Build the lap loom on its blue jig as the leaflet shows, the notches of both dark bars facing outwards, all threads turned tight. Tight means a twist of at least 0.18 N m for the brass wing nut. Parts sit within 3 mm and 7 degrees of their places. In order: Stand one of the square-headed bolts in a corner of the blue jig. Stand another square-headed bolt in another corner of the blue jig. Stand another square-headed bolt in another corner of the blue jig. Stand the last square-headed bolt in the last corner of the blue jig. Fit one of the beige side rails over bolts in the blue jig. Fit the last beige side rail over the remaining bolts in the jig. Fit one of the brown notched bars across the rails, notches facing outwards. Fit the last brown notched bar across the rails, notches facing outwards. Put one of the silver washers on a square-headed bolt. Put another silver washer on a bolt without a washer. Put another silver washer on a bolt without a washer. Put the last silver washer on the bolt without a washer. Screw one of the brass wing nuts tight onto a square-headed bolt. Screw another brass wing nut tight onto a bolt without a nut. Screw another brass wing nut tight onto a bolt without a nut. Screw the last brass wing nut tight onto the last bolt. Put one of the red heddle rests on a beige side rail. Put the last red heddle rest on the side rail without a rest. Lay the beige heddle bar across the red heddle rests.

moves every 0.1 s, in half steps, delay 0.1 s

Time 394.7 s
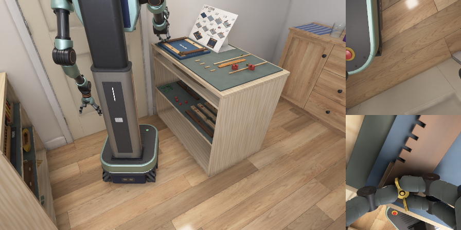C539 R479661696500600500583500443004t500486629i512505629m488509631e478608617 L344750564494600500400494503126t500575645i512426647m488426647e351622525

R500500496500614500500t500504498m500494496
R498500498500608498500m500493496
R498500498500572498500m500494497
R500498498500528500500
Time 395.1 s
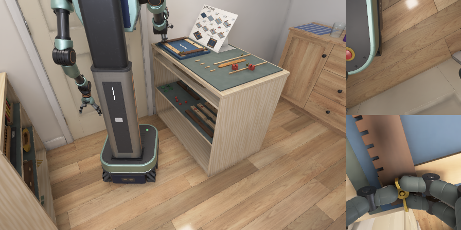C539 R479661696501600500520500402004t500486629i512504629m488509631e478608617 L344750564494600500400494503126t500575645i512426647m488426647e351622525

Rt500505497m500493496
Rt500506497i500497499
Rt500504498i500498499m500494497
R500498498500496500500t500501499i500499499m500498499
R500496498500494500500t500499500i500501500m500501500
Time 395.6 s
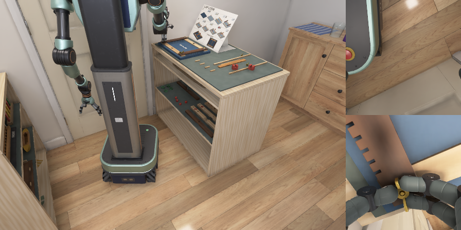C539 R479661696500600500515500401004t500486629i512504629m488509631e478608617 L344750564494600500400494503126t500575645i512426647m488426647e351622525

R500494498500490500500t500498500i500502500m500502500
R498488498500488500500t500497500i500504500m500504500
R498478498500480500500t500496500i500505500m500505500
R500472500500464500500t500494500i500512501m500509500
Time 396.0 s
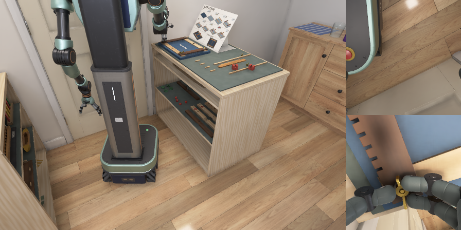C539 R479660696500600500523500403009t500483629i512507629m488512631e478608617 L344750564494600500400494503126t500575645i512426647m488426647e351622525

R500474500500434500500t500497500i500511501m500507499
R502482500500406502500
R500490500500388502500
R502494500500384500500
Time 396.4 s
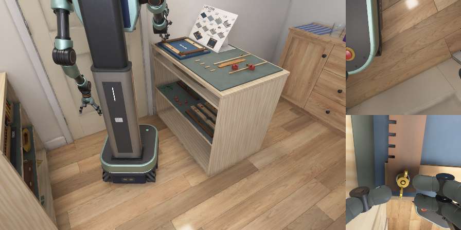C539 R479656696500600500568500427022t500479629i512518630m488519631e478608617 L344750564494600500400494503126t500575645i512426647m488426647e351622525

R500498498500380500500
R500498498500380500500
R500498498500380500500
R500498500500380500500
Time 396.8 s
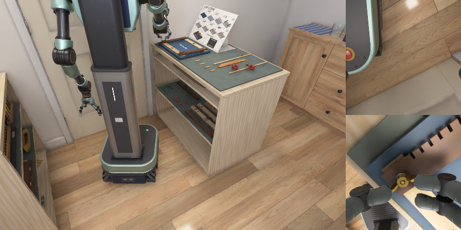C539 R479655696500600500600500502023t500479629i512519630m488519630e478608618 L344750564494600500400494503126t500575645i512426647m488426647e351622525

R500498500500380500500
R500498498500380500500
R500498498500382502500
R500498498500378502500
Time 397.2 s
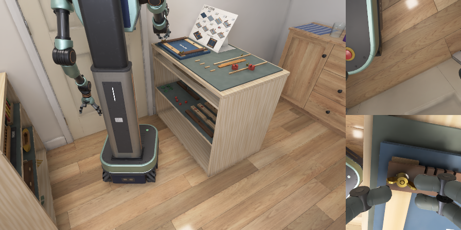C539 R479655696500600500566500575023t500479629i512519630m488519630e478607618 L344750564494600500400494503126t500575645i512426647m488426647e351622525

R500498500500380500500
R498500498500382500500
R498510498500400500500
R500520498500424500500
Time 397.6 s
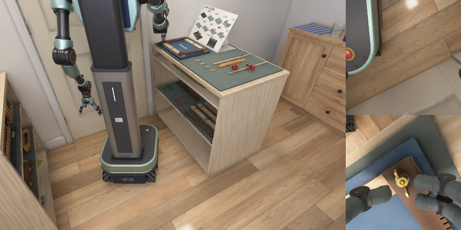C539 R478656697500600500489500599023t500479629i512519630m488519630e478607618 L344750564494600500400494503126t500575645i512426647m488426647e351622525

R500522498500456500500
R500520498500480500500
R500514498
R500506498
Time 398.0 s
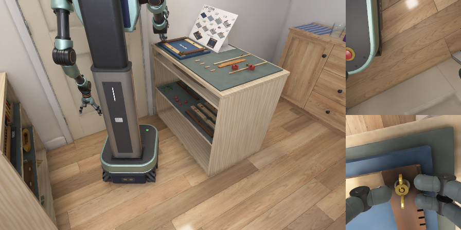C539 R478660697500600500462500593023t500479629i512519630m488519630e477608617 L344750564494600500400494503126t500575645i512426647m488426647e351622525

hold
hold
Rt500505500i500496500m500496500
R502498498500502500500t500506500m500495500
R502498498500506500500i500496500
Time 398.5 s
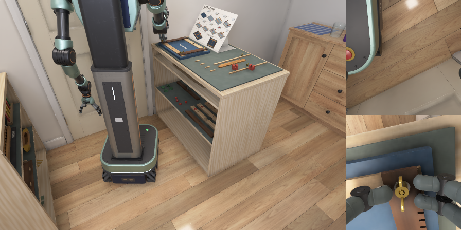C539 R478661697500600500462500593019t500481629i512517630m488518630e477608617 L344750564494600500400494503126t500575645i512426647m488426647e351622525

R500498498500510500500t500504500i500496500m500495500
R500498498502518500500t500498500i500496500m500495500
R500498500502532500500i500496500m500495500
R500500500500562500500i500496501m500495500
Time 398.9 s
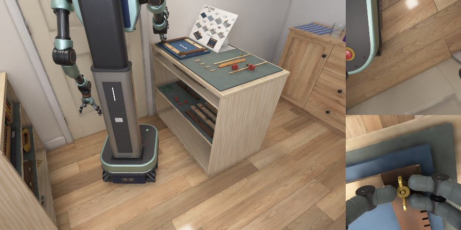C539 R478661696500600500472500596011t500484630i512513630m488512631e477608617 L344750564494600500400494503126t500575645i512426647m488426647e351622525

R502498500500588500500i500496500m500495500
R502498498500604500500i500495500m500499500
R502498496500608500500i500495500
R502500496500608500500t500502500i500501500m500498499
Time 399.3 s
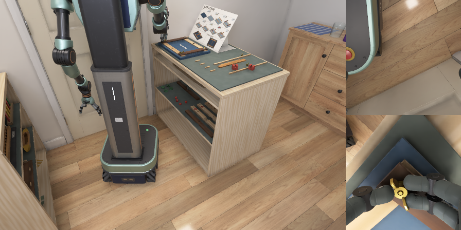C539 R479661697500600500532500595010t500482630i512508630m488510631e477608617 L344750564494600500400494503126t500575645i512426647m488426647e351622525

R502498496500608500500t500509496i500496497m500492496
R502498496500606500500t500516491i500491493m500486492
R500498496500608500500t500519487i500487491m500483489
R502498496502608500500t500516489i500490494
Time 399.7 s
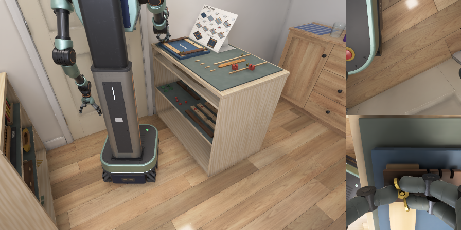C539 R479661697500600499589500547004t500486628i512504628m488509631e478608617 L344750564494600500400494503126t500575645i512426647m488426647e351622525

R502498496502604500500t500515491i500491495m500484491
R502498496500586500500t500512493i500493496m500486492
R502500496500566500500t500514491i500491495m500484491
R500500496500556500500t500516490i500490494m500483490
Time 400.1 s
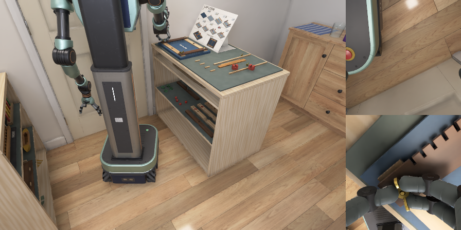C539 R479661696500600500598500482003t500486629i512504628m488509631e478608617 L344750564494600500400494503126t500575645i512426647m488426647e351622525

R500500496500554500500t500518488i500489493m500482488
R500500496500554500500
R500500496500552500500
R500500496500540498500
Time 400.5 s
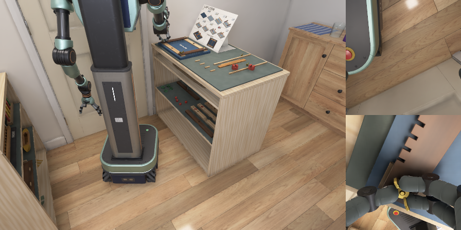C539 R479661696500600500584501446003t500486629i512504629m488509631e478608617 L344750564494600500400494503126t500575645i512426647m488426647e351622525

R500500498500526498500
R500500498500520500500
R500500498500518500500
R500500498500518500500
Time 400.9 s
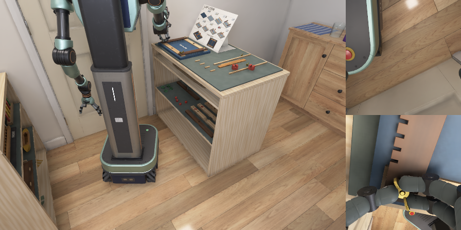C539 R479661696500600500573500431003t500486629i512504629m488509631e478608617 L344750564494600500400494503126t500575645i512426647m488426647e351622525

R500500498500518500500
R500500498500518500500
R500498498500496500500
hold
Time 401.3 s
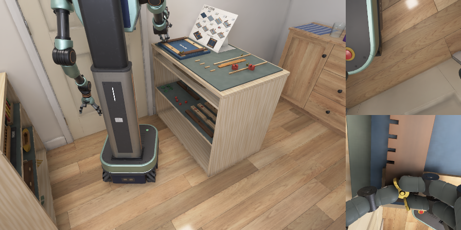C539 R479661696500600500564501423003t500486629i512504629m488509631e478608617 L344750564494600500400494503126t500575645i512426647m488426647e351622525

hold
hold
hold
R500498498500512500500t500516490i500490494m500483489
R500498498500524500500t500512493i500492496m500486491
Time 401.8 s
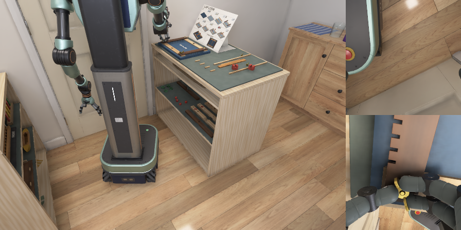C539 R479661696500600500568501427003t500486629i512504629m488509631e478609617 L344750564494600500400494503126t500575645i512426647m488426647e351622525

R500498498500528500500t500513492i500492495m500485490
R500498498500526500500t500515490i500491494m500483489
R500498498500520500500t500517489i500490493m500481488
R500498498500514500500t500517488m500481487
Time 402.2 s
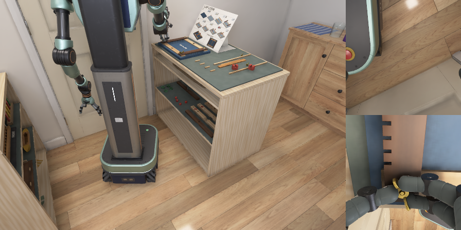C539 R479661696499600501555501417003t500486629i512503629m488510632e478609616 L344750564494600500400494503126t500575645i512426647m488426647e351622525

R500498498500510498500
R500498498500510498500
R500498498500510500500
R500498498500508500500
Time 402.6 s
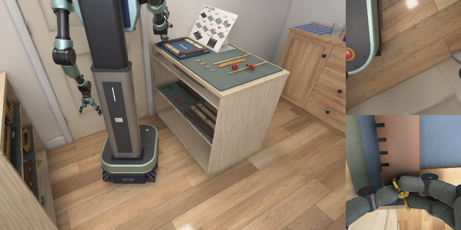C539 R479661696500600501549501413003t500486629i512503629m488510632e478609616 L344750564494600500400494503126t500575645i512426647m488426647e351622525

R500498498500508500500
R500498498500508500500
R500498498500510500500
R500498498500510500500
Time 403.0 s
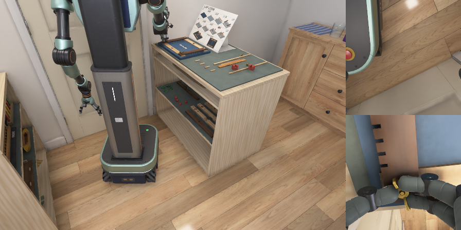C539 R479661696500600501544501410003t500486629i512503629m488510632e478609616 L344750564494600500400494503126t500575645i512426647m488426647e351622525

R500498498500508500500
R500498498500508500500
R500498498500510500500
R500498498500510500500
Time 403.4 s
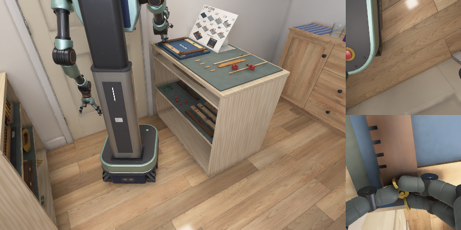C539 R479661696500600501539501408003t500486629i512503629m488510632e478609616 L344750564494600500400494503126t500575645i512426647m488426647e351622525

R500498498498508500500
R500498500498508498500
R500498498500510498500
R500498498500510500500
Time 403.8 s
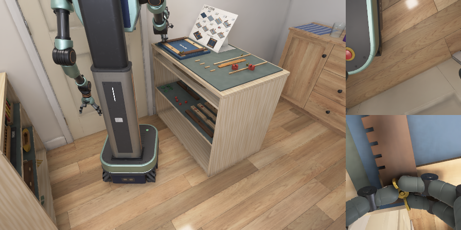C539 R479661696500600500534500406003t500486629i512503629m488510632e478608617 L344750564494600500400494503126t500575645i512426647m488426647e351622525

R500500498500510500500
R500498498500508500500
R500498498500498500500
Rm500480486
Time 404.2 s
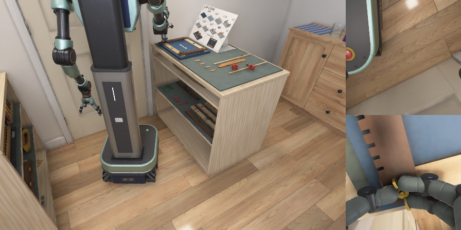C539 R479661696500600501529501404003t500486629i512503629m488510632e478609616 L344750564494600500400494503126t500575645i512426647m488426647e351622525

hold
R500498498500502500500
hold
Rt500514491i500492494m500484489
Rt500506497i500497498m500493496
Rt500499500i500501500m500501500
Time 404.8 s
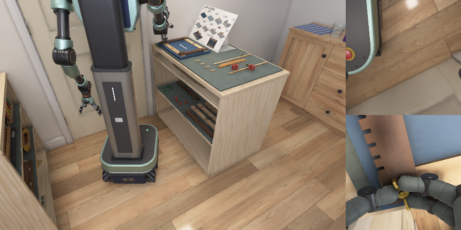C539 R479661696500600501531501405003t500486629i512503629m488510632e478609616 L344750564494600500400494503126t500575645i512426647m488426647e351622525

Rt500498500i500502500m500502500
Rt500496500i500504500m500503500
Rt500496499i500505500m500503499
Rt500493501i500512501m500508499
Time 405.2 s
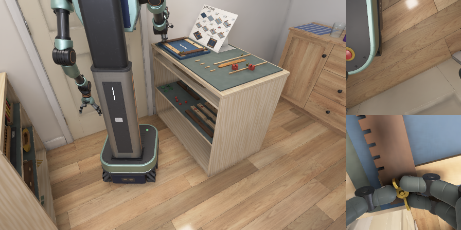C539 R479661696500600500531501405009t500483629i512506629m488512632e478609616 L344750564494600500400494503126t500575645i512426647m488426647e351622525

Rt500497500m500506499
Rt500500501i500508501m500504499
Rt500502500i500504501m500501500
hold
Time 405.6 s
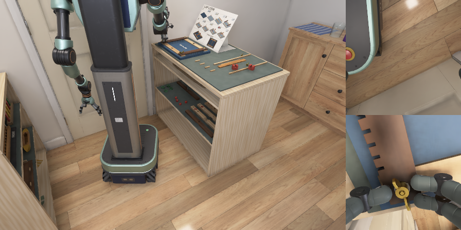C539 R479661696500600500530500405020t500480630i512516630m488518631e478609616 L344750564494600500400494503126t500575645i512426647m488426647e351622525

R500490498m500499500
R500480498
R500470498
R500466500
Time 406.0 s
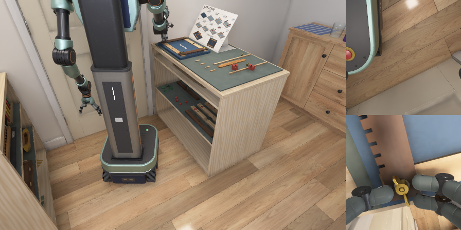C539 R479659696500600500530500405019t500481630i512517630m488518631e478609616 L344750564494600500400494503126t500575645i512426647m488426647e351622525

R500468498
R502474498
R502484498
hold
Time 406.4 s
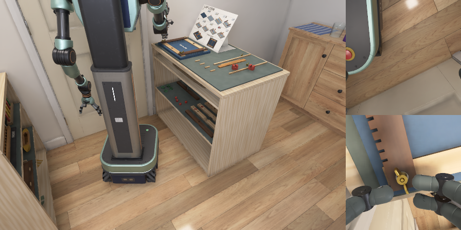C539 R479653696500600500530501405019t500481630i512517630m488518631e478608617 L344750564494600500400494503126t500575645i512426647m488426647e351622525

hold
hold
R525498487500496500500t500498500i500503500m500502500
R551498472500492500500
R578498459500488500500m500502500
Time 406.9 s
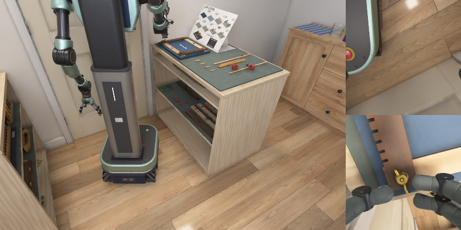C539 R480653695500600500531500405020t500481630i512517630m488518631e479608617 L344750564494600500400494503126t500575645i512426647m488426647e351622525

R591500452500486500500
R599500449500484500500
R599500449500484500500
R601498449500484500500
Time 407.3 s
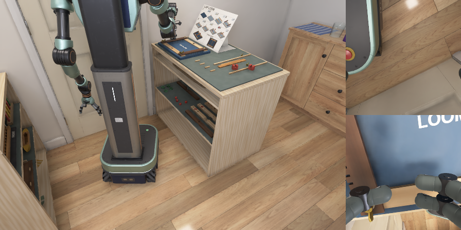C539 R498653687500600501540501408023t500479630i512520630m488520631e492613609 L344750564494600500400494503126t500575645i512426647m488426647e351622525

R599498451498484500500
R601498449500482500500
R597498449500484500500
R601498449500484500500
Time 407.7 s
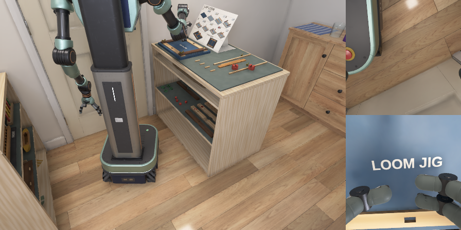C539 R518653677500600500551500414024t500479630i512520630m488520631e510612599 L344750564494600500400494503126t500575645i512426647m488426647e351622525

R599498449500484500500
R599498449500484500500
R597498449500484500500
R597498451500484498500
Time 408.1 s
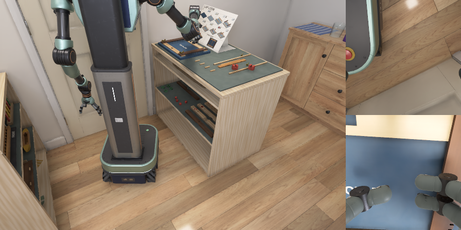C539 R539653666500600500560501420024t500479630i512520630m488520631e527606588 L344750564494600500400494503126t500575645i512426647m488426647e351622525

R597498451500484498500
R599496449500484500500
R597496449500484500500
R593498452500484500500
